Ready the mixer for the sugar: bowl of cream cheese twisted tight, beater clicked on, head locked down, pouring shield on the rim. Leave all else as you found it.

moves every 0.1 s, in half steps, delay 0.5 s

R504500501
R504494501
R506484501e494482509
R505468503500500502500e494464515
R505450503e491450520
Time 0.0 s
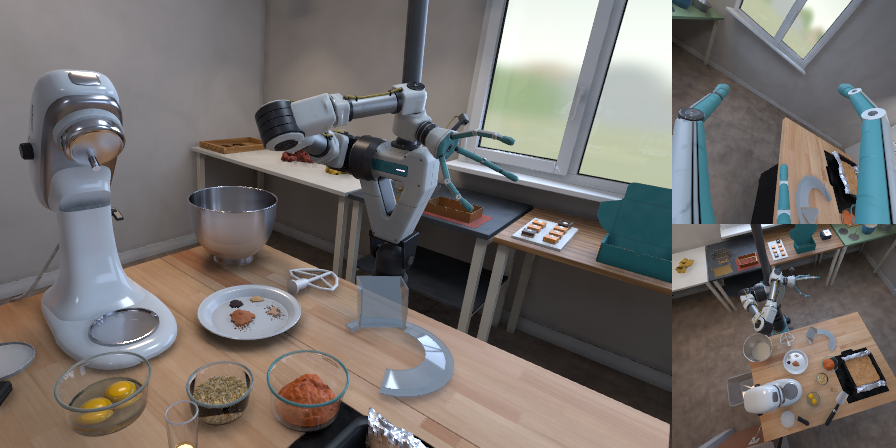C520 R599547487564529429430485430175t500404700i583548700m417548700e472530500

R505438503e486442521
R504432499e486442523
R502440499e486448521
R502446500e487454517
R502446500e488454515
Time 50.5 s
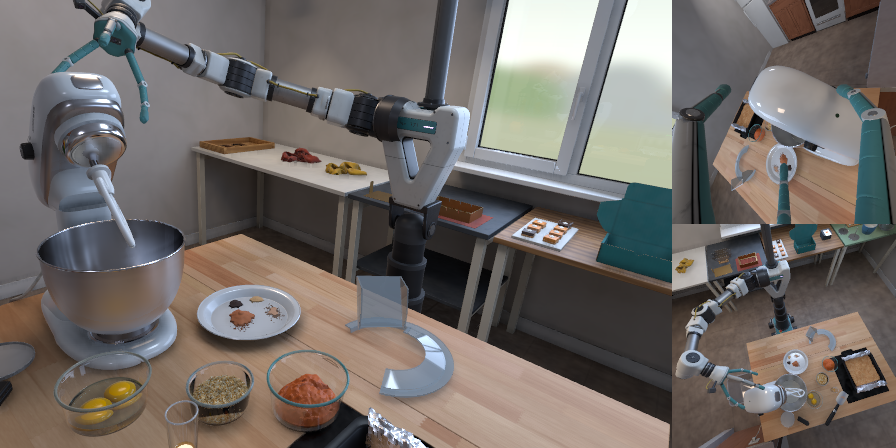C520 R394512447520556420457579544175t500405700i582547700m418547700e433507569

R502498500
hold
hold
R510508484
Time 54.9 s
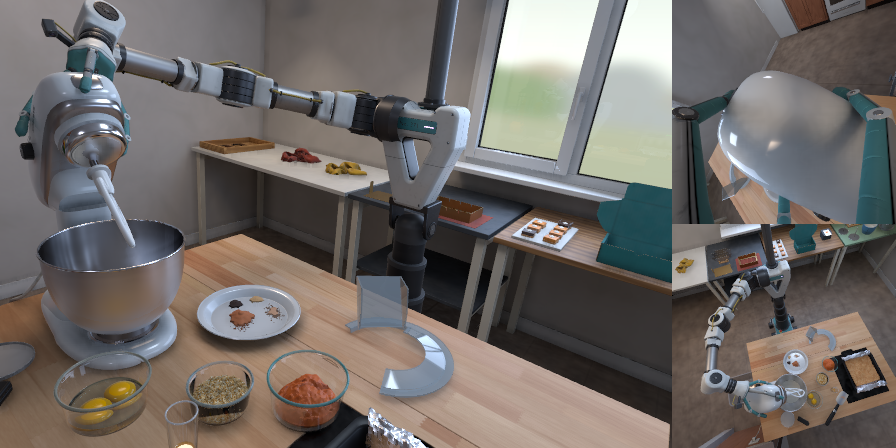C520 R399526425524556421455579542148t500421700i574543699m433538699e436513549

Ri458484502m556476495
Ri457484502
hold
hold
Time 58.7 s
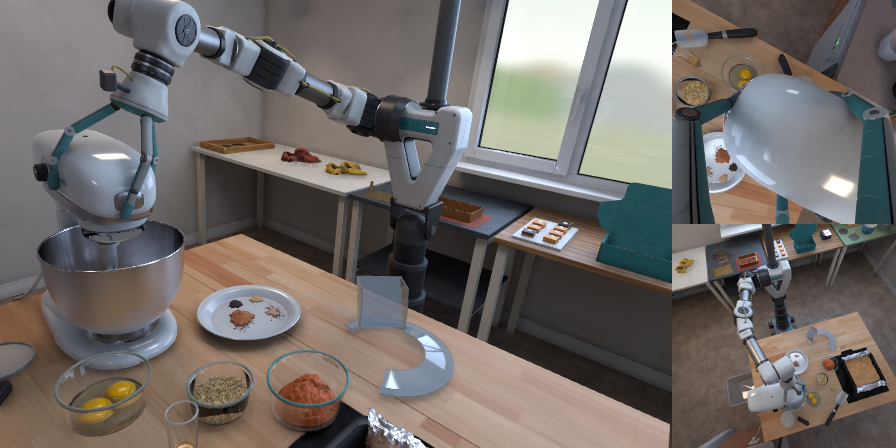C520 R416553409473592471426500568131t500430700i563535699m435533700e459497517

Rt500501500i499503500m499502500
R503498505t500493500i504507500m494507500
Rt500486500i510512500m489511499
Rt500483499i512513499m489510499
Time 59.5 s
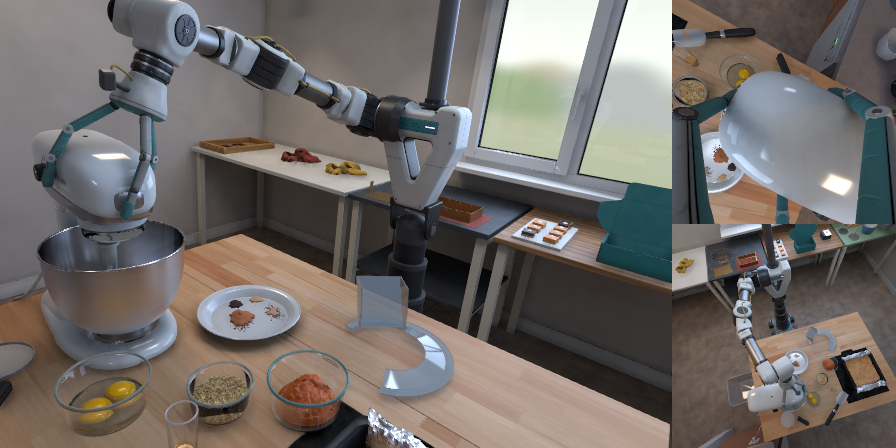C520 R415552410472592471427500568157t500416700i574541700m425540700e459497518

Rt500501500i498497500
R506494501
R512474509
R519450515e503472511
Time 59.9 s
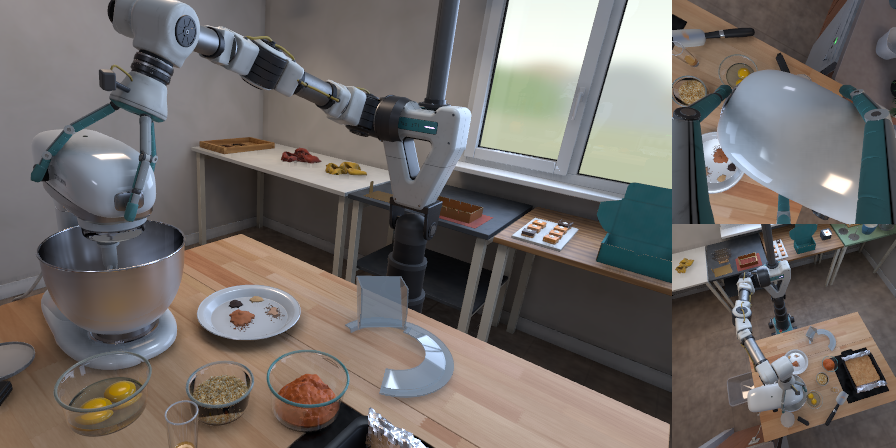C520 R415552410472591471427500568173t500408699i582549699m421545700e459497518

R525426525e503458519
R531414531t500503500i497498500m502499500e504452524
R534412536499498504500t500509500i492496500m507496500e499448535
R540416539498496508500t500512500i489494500m510495500
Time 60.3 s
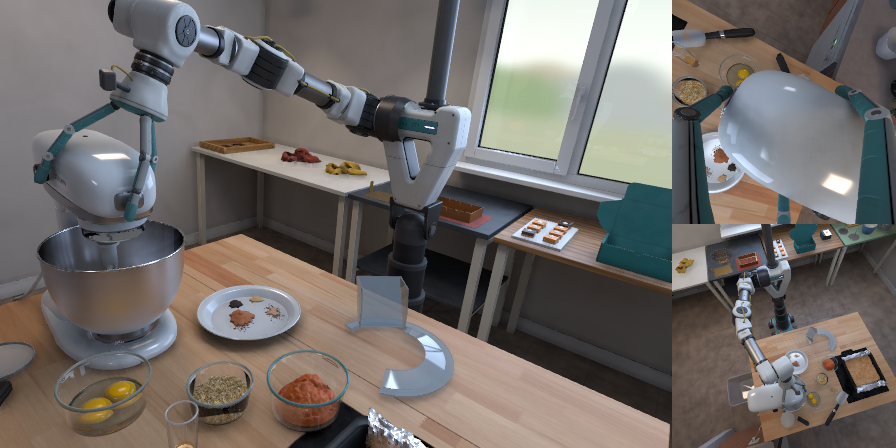C520 R415552410472591471427500568170t500409699i579546699m421545700e459496518

R542428546497492512500t500512500i489494500m510495500
R542444554497490514500t500512500i489494500m510495500
R541470564496488515500t500512500i489494500m510494500
R539496572496488517500t500512500i489494500m510494500
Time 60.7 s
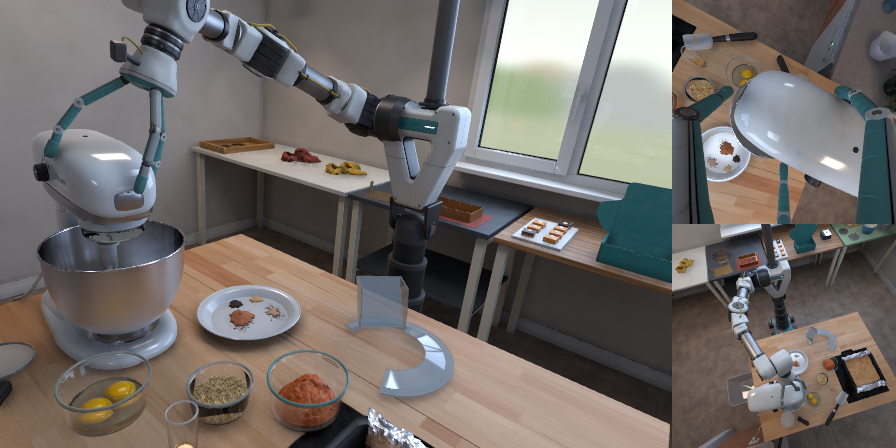C520 R419539414472591470427500568162t500413699i576544699m424544700e459488523

R540516578495486519500t500512500i489494500m510494500
R538526584497486520500t500512500i489493500m510494500
R540530585497486520500t500512500i489493500m510494500
R538530584497486520500t500512500i489494500m510494500
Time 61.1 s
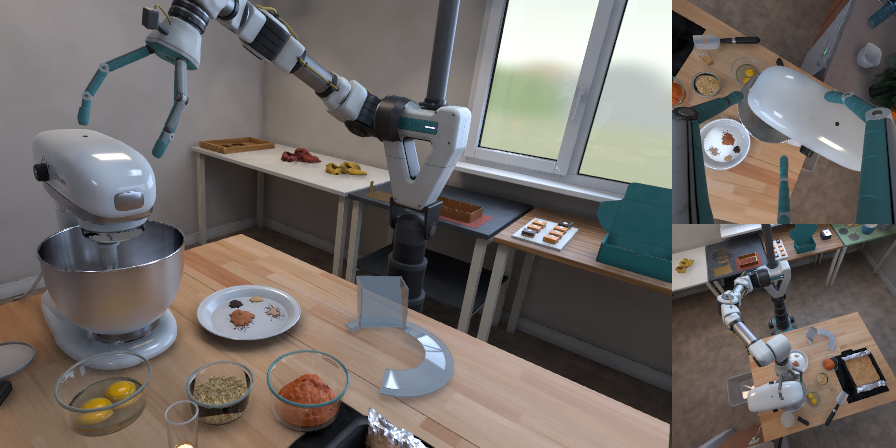C520 R425529423466588467424495565130t500429699i561536699m437536700e456478535

R535534579495486521500t500512500i489494500m510494500e481492588
R528538575495486521500t500512500i490494500m510494500
R520542567497486520500t500512500i490494500m510494500
R512546559497486520500t500505500i496497500m511494500
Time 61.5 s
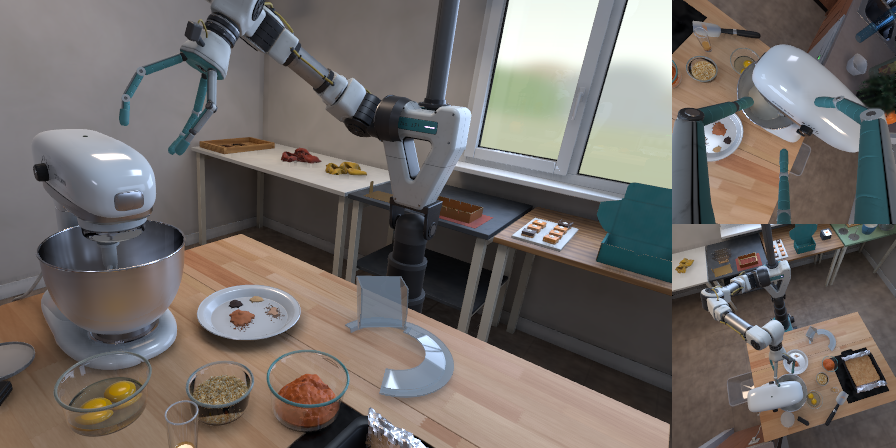C520 R430532436459582461420488559098t500445699i547527699m450529700e451474553

R503548546497488518500t500505500i496498500m505498500
R496552538496488517500i498499500m505498500
R490554530496488517500t500506499i493496499m506497499
R485558527497488518500t500501500i499499500m502498500
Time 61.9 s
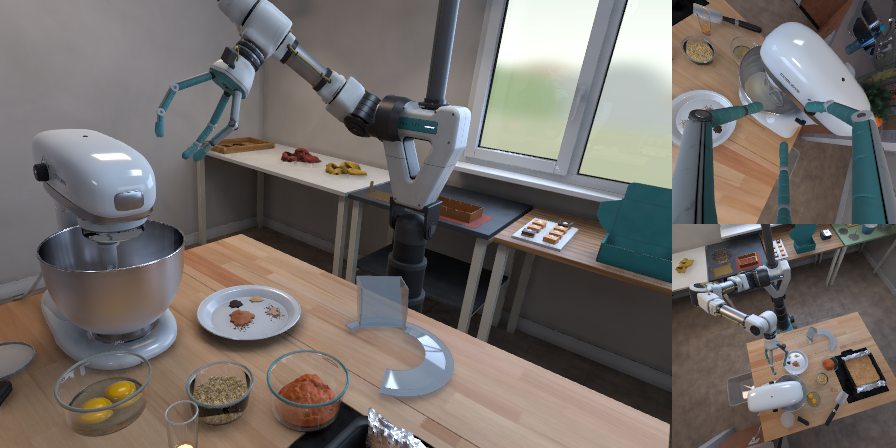C520 R434538448452575455418480553068t500461700i534520699m462522700e448473567

R480562522497488518500t500499500
R477562519496490517500e470552527
R474562514496490515500e469558525
R473558510497490514500e472554522
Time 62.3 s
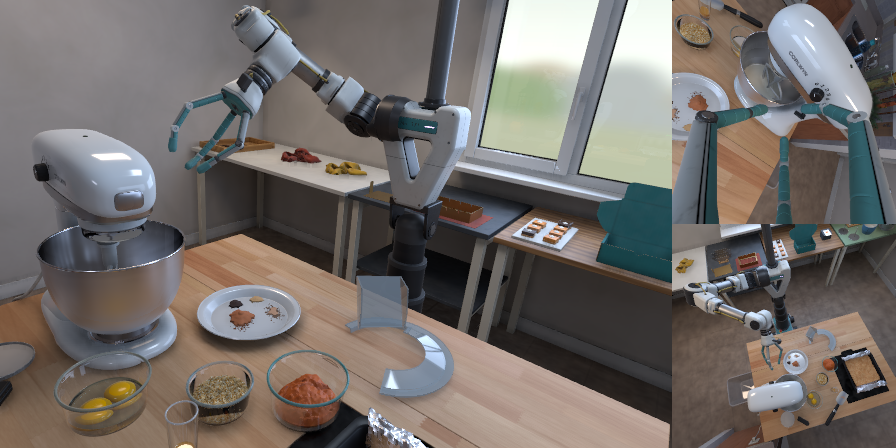C520 R433546455448569449416472547055t500466699i530517699m470518700e445476574

R472546503497492512500e482538514
R476536498498494510500
R479524495
R482518491499498506500
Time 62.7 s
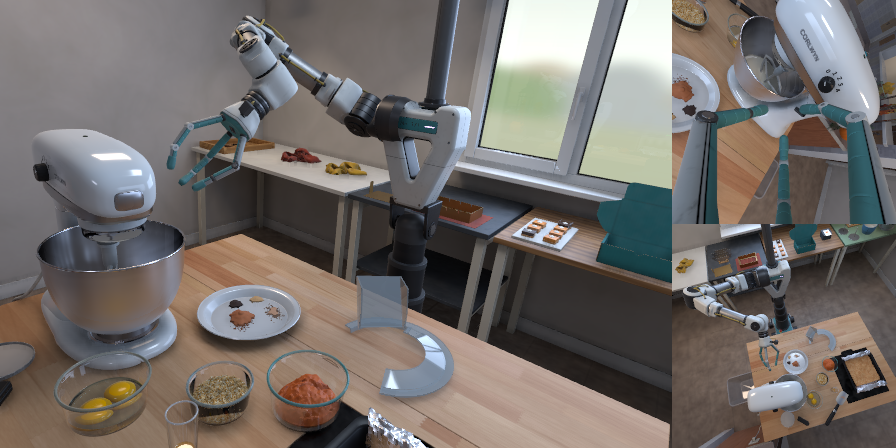C520 R428557458445562444417465542055t500466699i530517699m471517700e441483578

R482514489
R483512487e488528499
R481508485500498502500e487532501
R479508484e487532503
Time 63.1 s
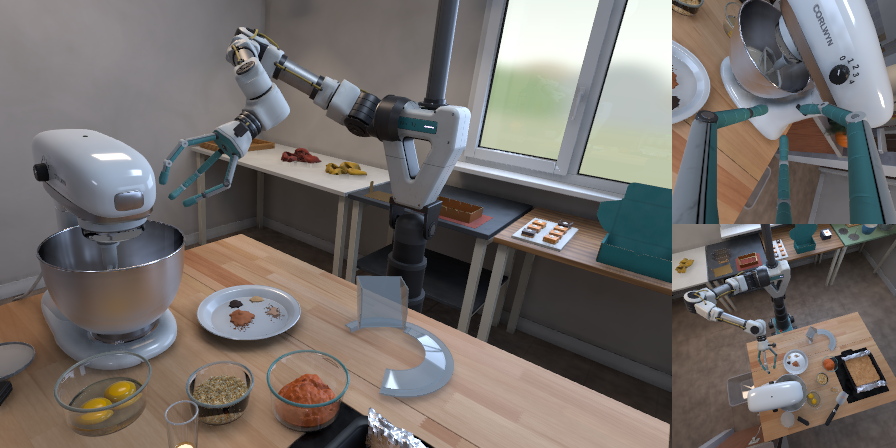C520 R423564458444558441417460540055t500466699i530517699m471517700e438488579

R477506484e492524498
R480506482
R480506480
R482506481
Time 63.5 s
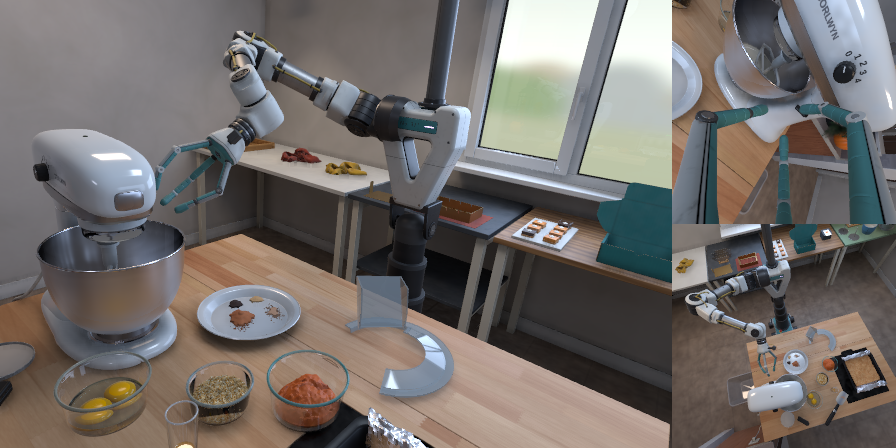C520 R420566456444557441417459539055t500466699i530517699m471517700e437492578

R489504487
hold
hold
hold
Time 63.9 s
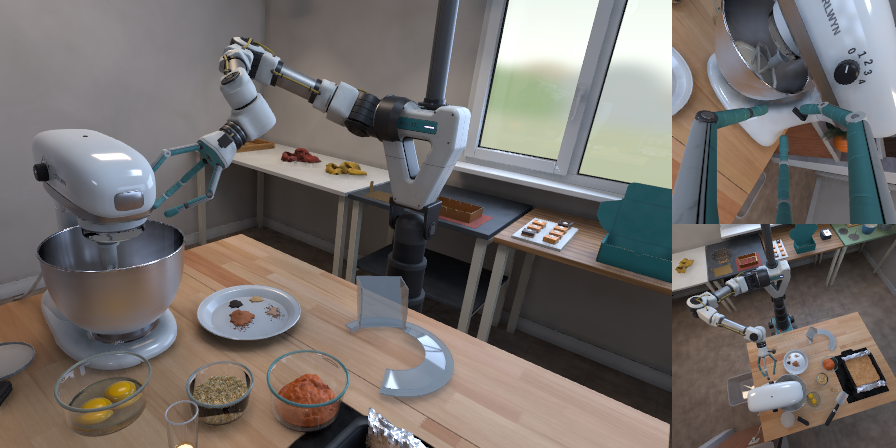C520 R416568453444557440417459539055t500466699i530517699m471517700e436494577

hold
hold
R502498500
R500498500
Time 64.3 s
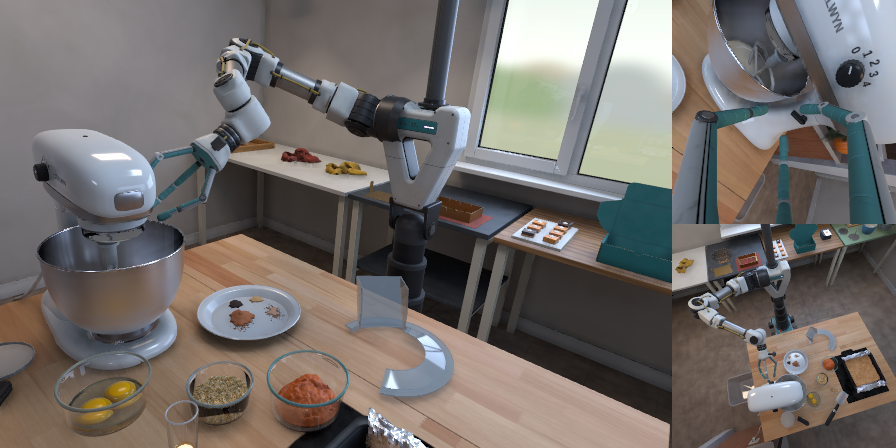C520 R414569451444557440417459539055t500466699i530517699m471517700e436495575

hold
hold
hold
R497506495
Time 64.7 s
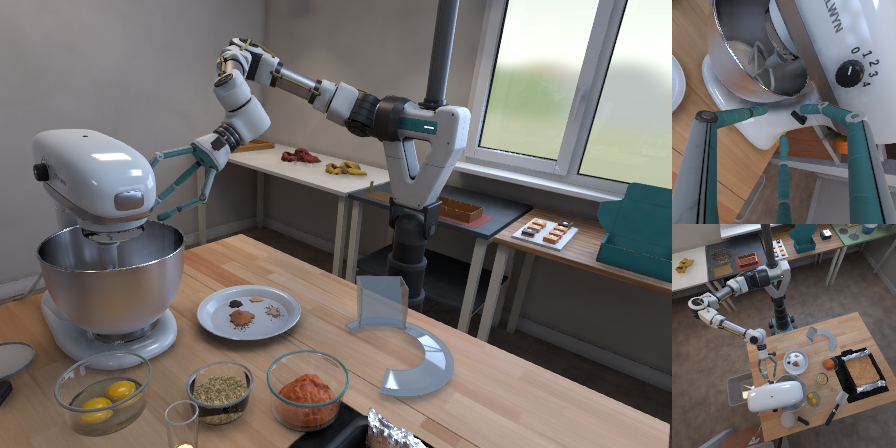C520 R414569451444557440417459539055t500466699i530517699m471517700e436495575

R487516493
R480524489
R478526488
R478526488
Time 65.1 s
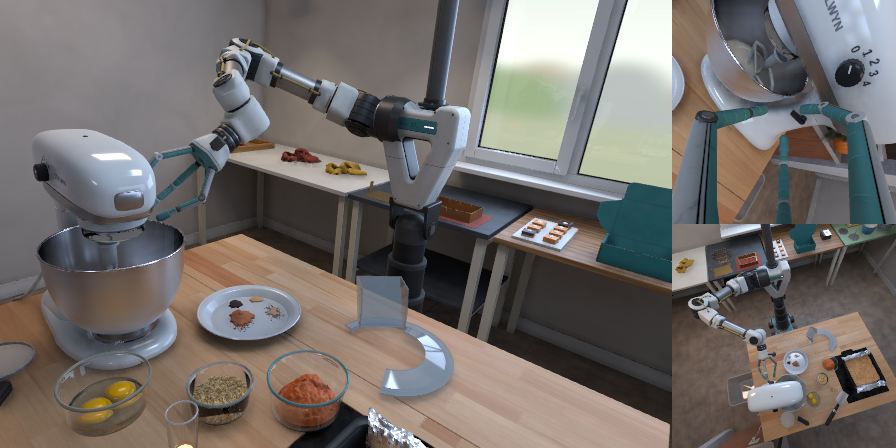C520 R413569451444557440417459539055t500466699i530517699m471517700e436495575

R480526491502500500500
R485526494
R488524497
R495524503500500500500
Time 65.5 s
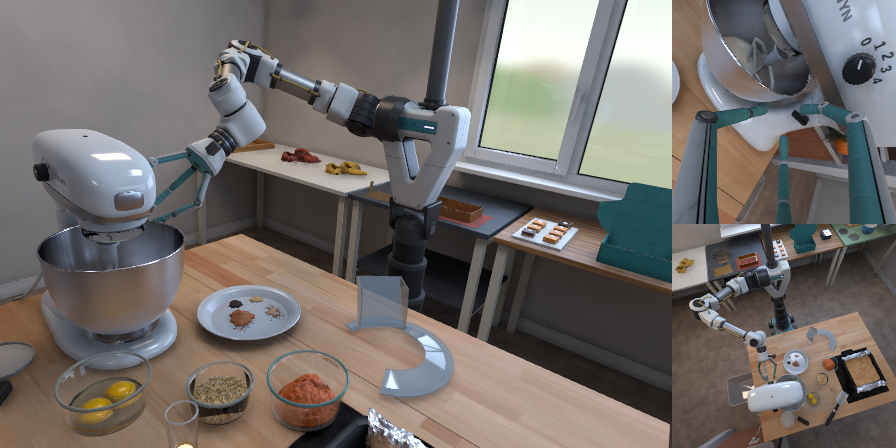C520 R410572449444557440417459539055t500466699i530517699m471517700e435497574

R497524505
R496522507
R494524509i498500500e497508503
R489522510i496500500e497510505
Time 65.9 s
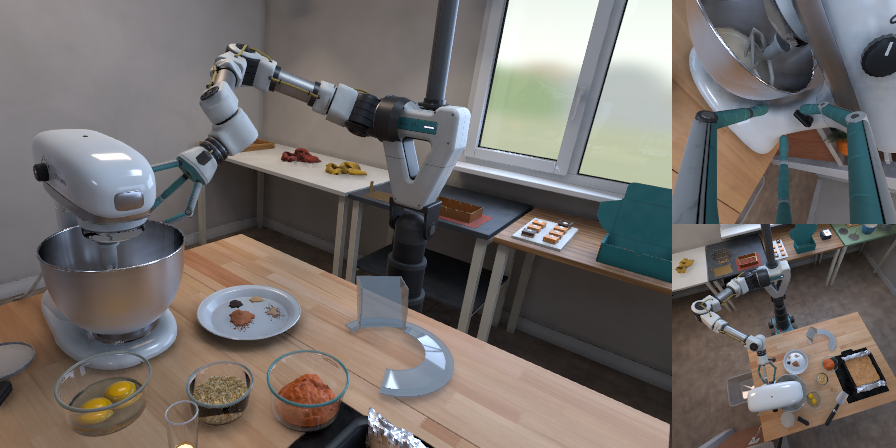C520 R407577448444558441417459539055t500466699i530517699m471517700e435499572

R489516510i495500500e498506510
R491510512i495500500
R491506512i495500500
R491502512i494501500
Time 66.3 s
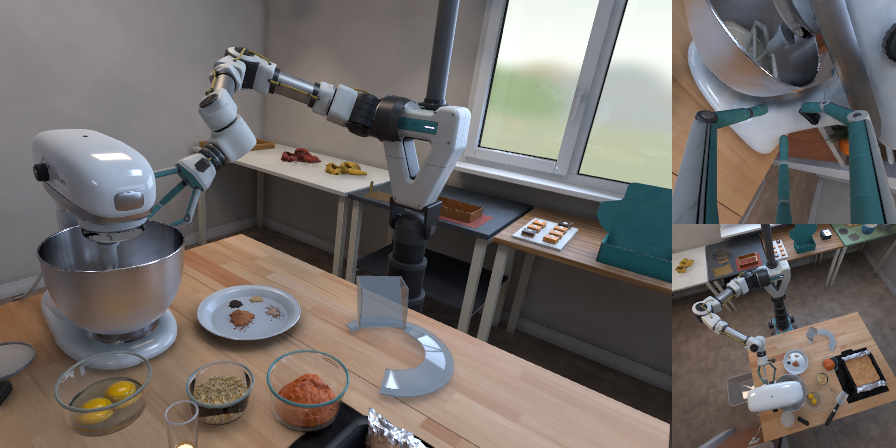C520 R406581449444557440417459539058t500466699i533517699m471517700e434501572

R488500514
R488500515i493502500
R485500517i492504499
R485500517i491505499
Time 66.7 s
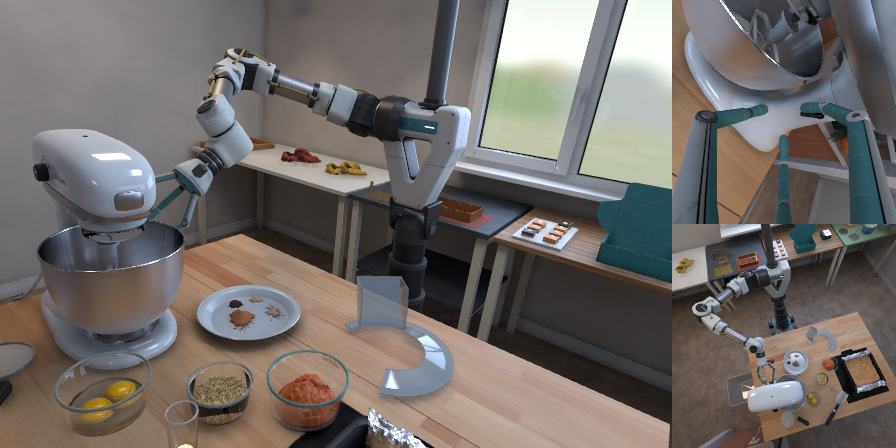C520 R404583450444557441417459538057t500466699i532516700m471517700e434502573

R483500518i490506499e496514524
Re495516519
R488500514i488509499
Ri486512499
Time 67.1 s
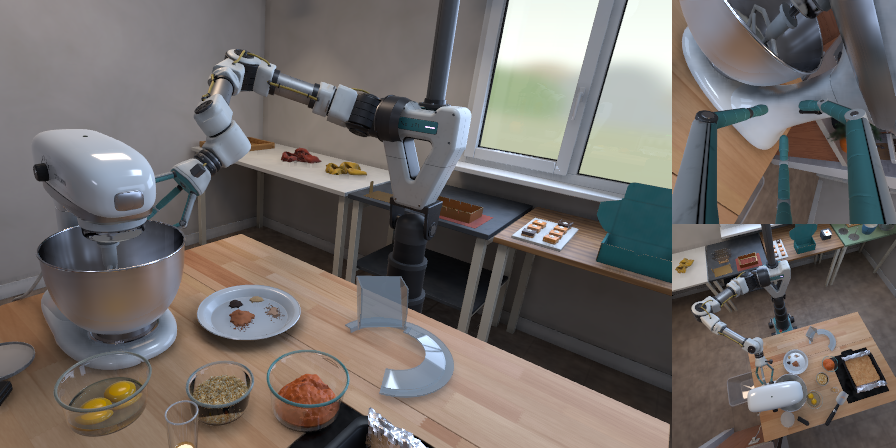C520 R403583452444557440417459538057t500466699i535511700m471517700e433503576

Ri485514499
Ri484515499
Ri483517499
R491500512i482518499
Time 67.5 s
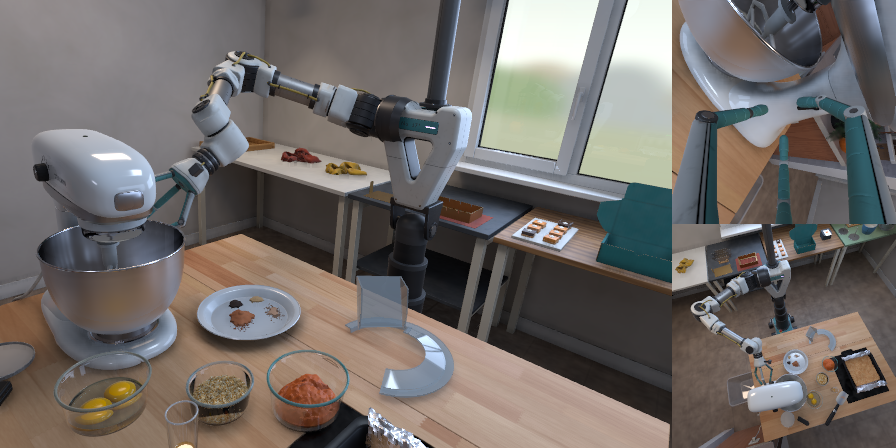C520 R401583453444557440417458537058t500466699i537507699m471517700e433504578

R488500514i483518499
R486500515i482519499
Ri482521499
Ri481522498
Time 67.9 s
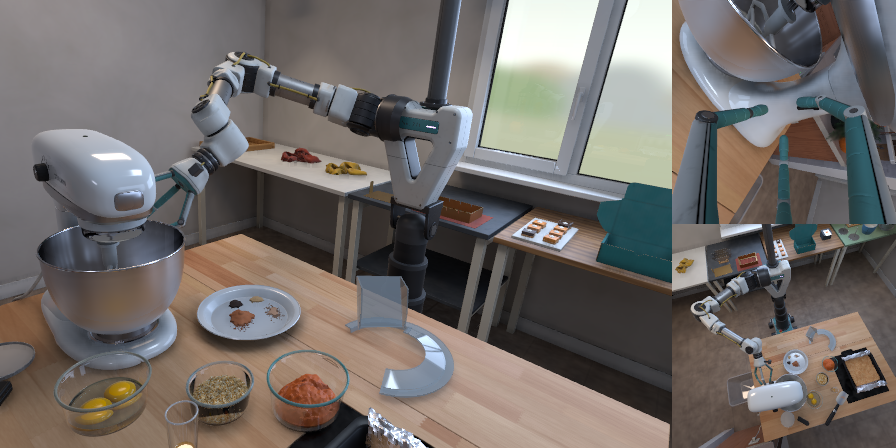C520 R401584453444558440417458537056t500466699i535508699m470517700e433504578

Ri481524498
Ri480525498
Ri479526498
R488500514i479528497
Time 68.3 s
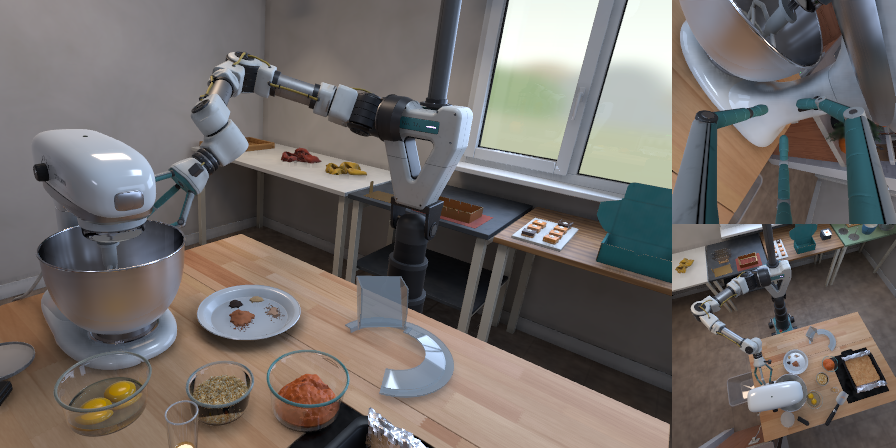C520 R401583453444558440417458536056t500466699i534508699m471517700e433504579

R499500506
R507498498
R517498490
R521496489t500502500i485515499m503499500
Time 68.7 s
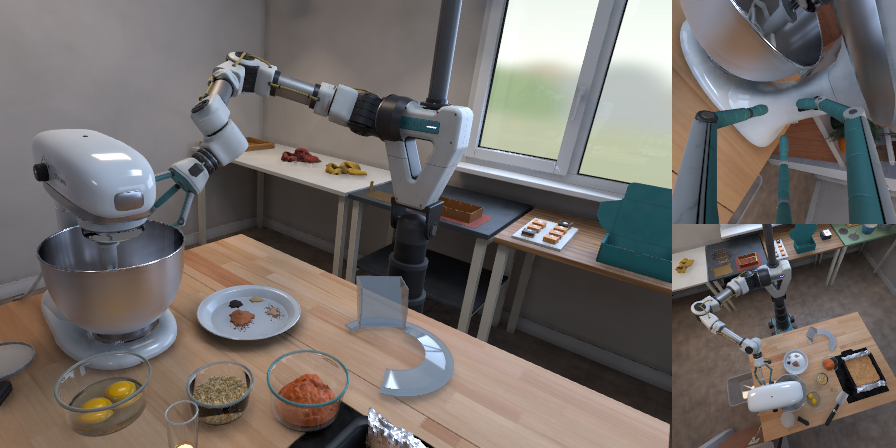C520 R401583453444558440417458536056t500466699i535508699m471517700e433504579

R528494495t500508500i490499500m508496500
R540490504t500512500i491491500m511494500
R564482515t500512500i491490500m510494500e503490497
R588474520t500505500i497494500m505497500e503486503
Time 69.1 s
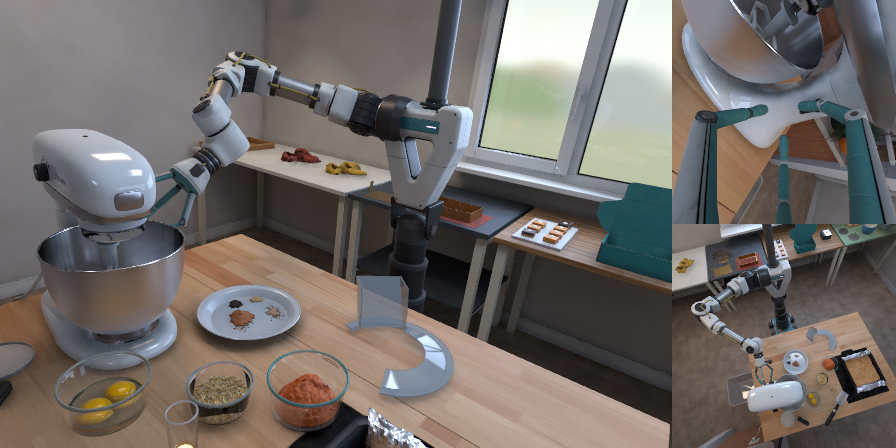C520 R404584451444558440417458537055t500466699i528519699m471517700e433504577

R606472523497500495500i500498500e505482505
R614476521496498491500t500505499i493495498m508496498
R622482515496496484500t500502500i498499500m501500500
R629488506495494480500t500504499i495497498m505497498
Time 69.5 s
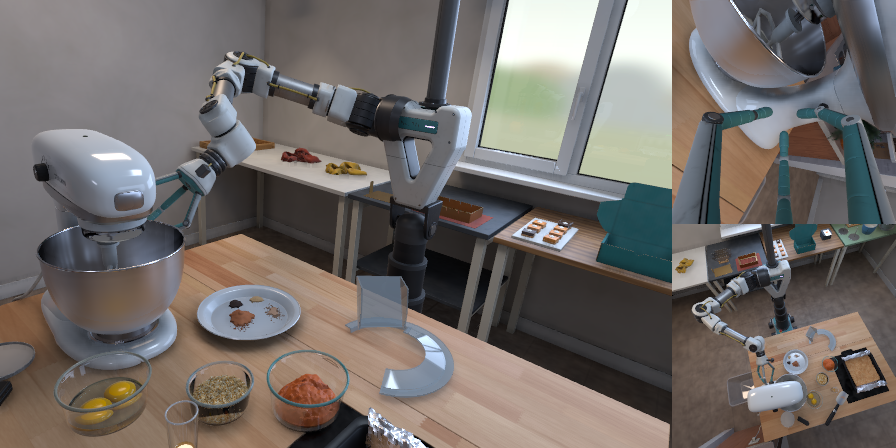C520 R410582453444558441417459539030t500479699i519512700m482511700e433504575

R632492501492492475500t500499501i502501501m496502501e502496492
R635496498490492473500i502501501
R635498498491490471500
R635500496491490471500
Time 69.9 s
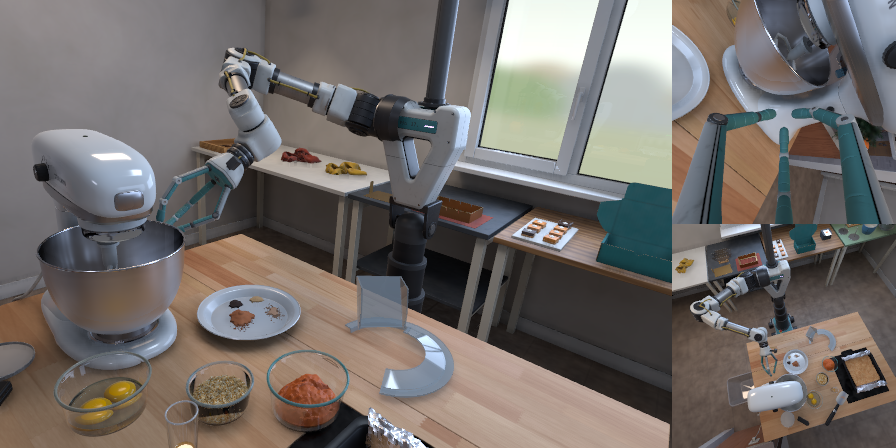C520 R426579455447559439415463539020t500482699i514508699m487508699e434501575

R633502495491490471500e499506479
R633504495491490471500e501508471
R633508495491492471500e501510463
R633512497491492471500e500520459
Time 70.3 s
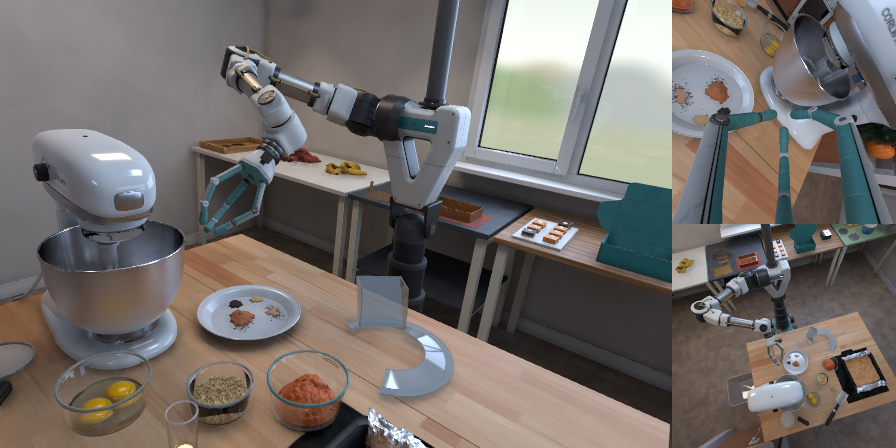C520 R449579455458563434409478536025t500481700i516509700m483510700e434500572

R631514495491492471500e502526451
R631518495491490471500e503532449
R631522495491490471500e504538443
R633524497490490473500e506548437
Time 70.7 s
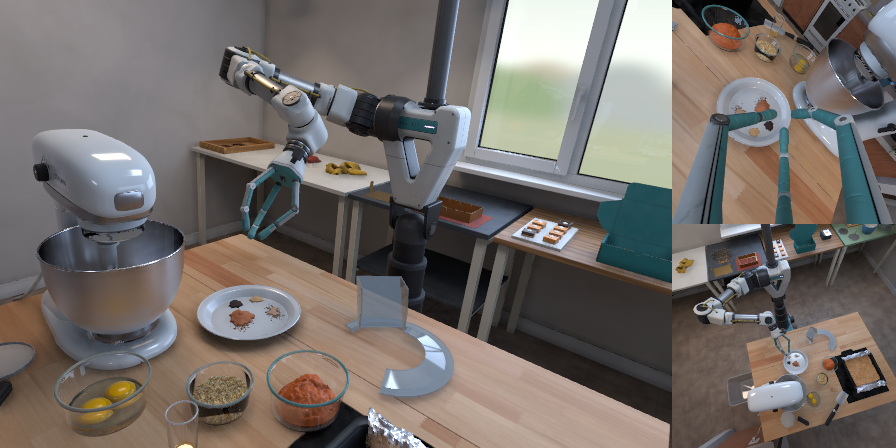C520 R472580454473565429405495532025t500481700i516510700m483510700e435501566

R633528497490490473500e509554432
R631530497490490473500e514564429
R627530496491492471500
R623528496490492473500
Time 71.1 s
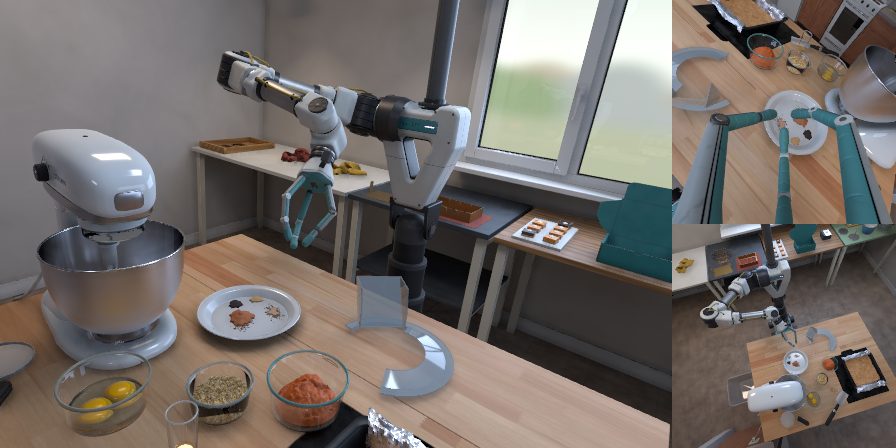C520 R494583453487565425405513527025t500481700i516510700m483510700e436505556

R602522497491494477500e518562447
R581516498492494483500
R550508498
R525504500497498495500
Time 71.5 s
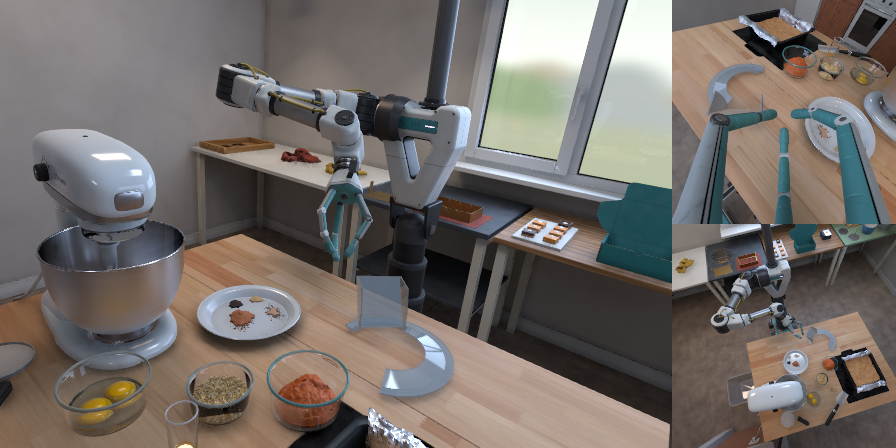C520 R519588452503561421407531521025t500481700i516510700m483510700e438515542

R508500500
R504500501500500498500
hold
hold
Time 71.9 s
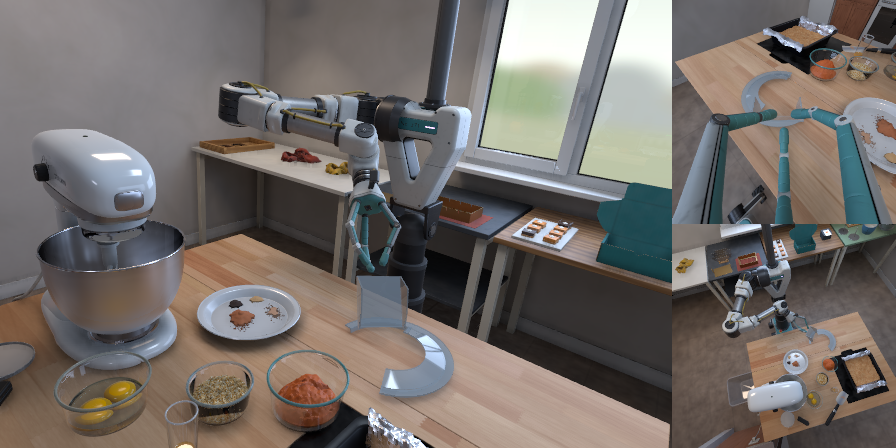C520 R532591451510558419410540517025t500481700i516510700m483510700e442524533

R504514491
R506528483
R508538475
R507538473500498500500
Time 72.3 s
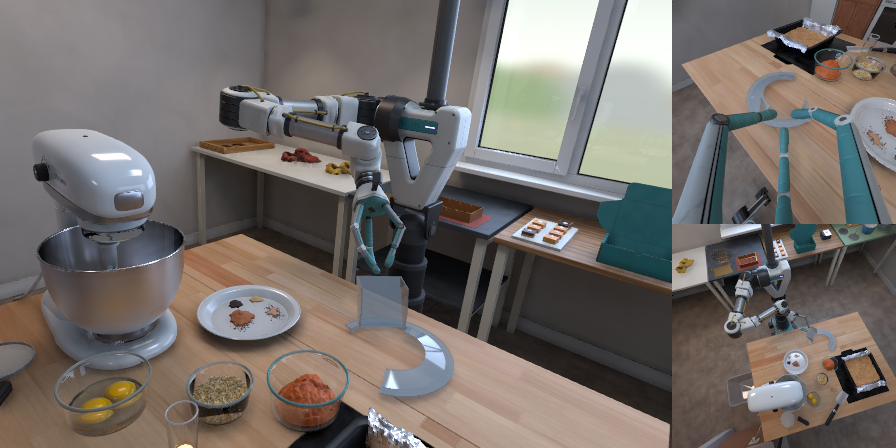C520 R532591451511557419411541517025t500481700i516510700m483510700e442525533

R506534475
R506532477
R506530477e506518491
R507528479e506516491
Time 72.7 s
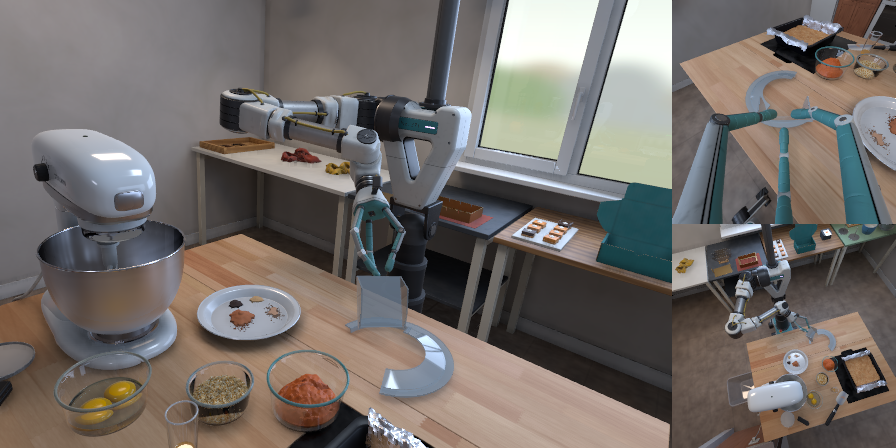C520 R533595449511557419411541517025t500481700i516510700m483510700e442528532

R506518485
hold
hold
hold
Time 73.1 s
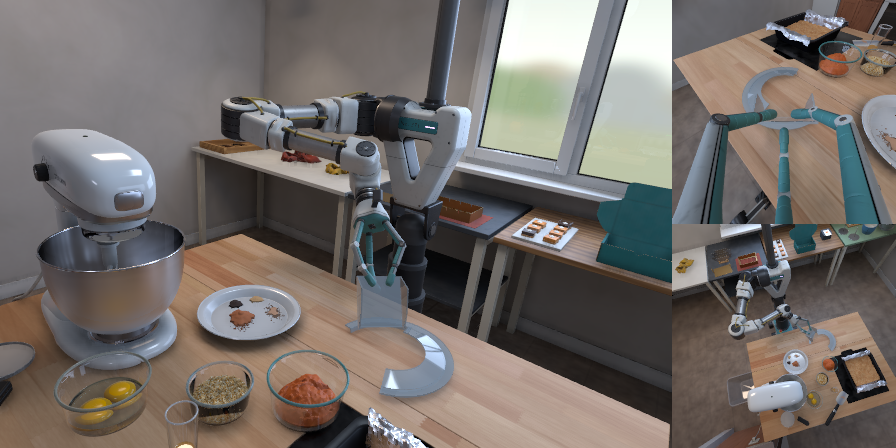C520 R533601445512557419411542516025t500481700i516510700m483510700e444533530

Rt500504500i497498500m503498500
Rt500506500i495497500m504497500
Rt500506500m504497500
Rt500506500i495497500m505497500
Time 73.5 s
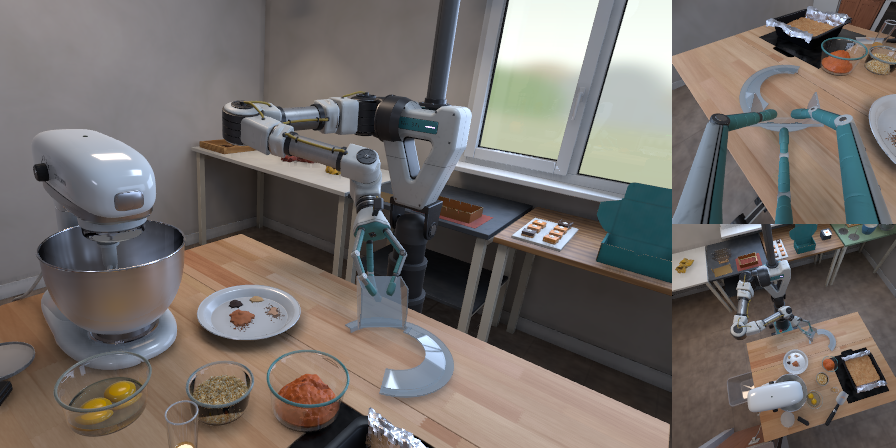C520 R534603443512557419411542516025t500481700i516510700m483510700e445534529

Rt500506500i495497500m505498500
Rt500506500i495497500m505498500
Rt500499500i495497500m505497500
Ri495497500m500499500
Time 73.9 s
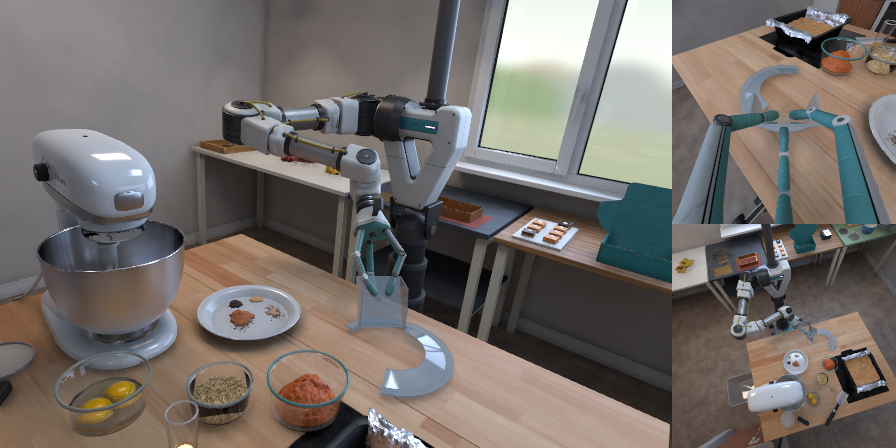C520 R534603443512557419411542516016t500486700i512507700m487507700e445534529

Ri494497499
Rt500517494i484492492m517491492
Rt500530487i468483481m534481482
Rt500532485i463481476m540478476
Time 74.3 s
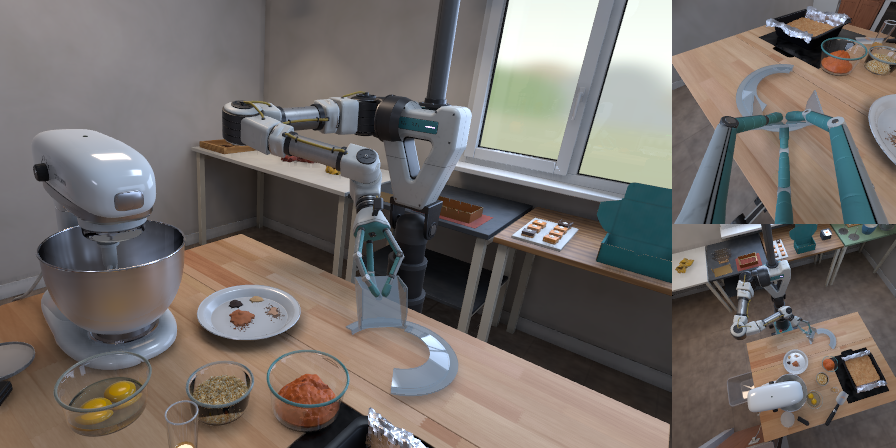C520 R534603443512557419411542516006t500491700i508504700m491506700e445534529

Rt500528487i463480477m539477477
Rt500528486i465480477m537478478
Ri465480478
hold
